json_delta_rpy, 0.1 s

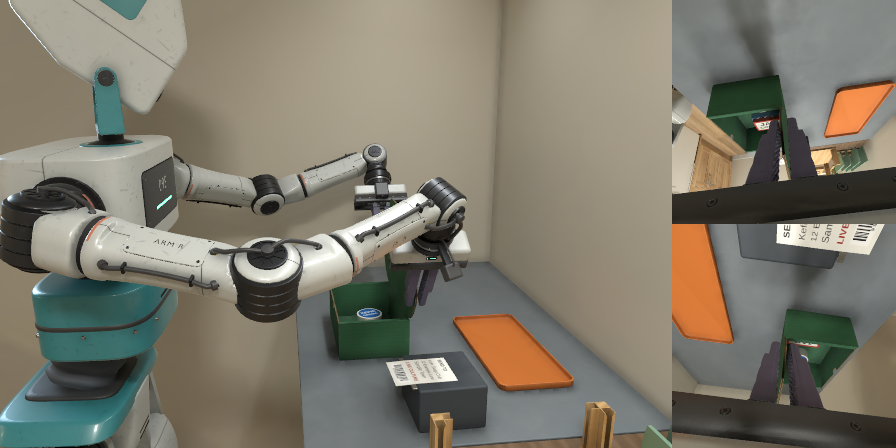R 592 -2 146, -3 57 -82, -100 -4 0, 13. L 579 308 148, 3 -67 -74, 100 4 0, 11. Base. Camera 409 -970 542, 4 97 -25, 100 -4 -2

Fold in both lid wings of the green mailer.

{"right": {"position": {"x": -0.1, "y": 0.3, "z": 0.0}, "grip": 0.08}, "left": {"grip": 0.07}}
